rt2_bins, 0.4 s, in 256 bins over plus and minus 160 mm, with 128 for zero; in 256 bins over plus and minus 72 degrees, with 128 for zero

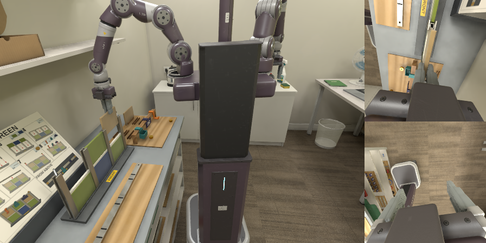R 296 -355 333, 0 0 -100, 0 -100 0, 94. L -12 555 289, -1 0 -100, 17 99 0, 8. Base. Camera -906 161 683, 88 3 -47, 1 -100 -5

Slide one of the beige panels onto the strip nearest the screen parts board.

0 128 128 128 128 128 128 0 128 128 85 128 128 128 236 128 128 128
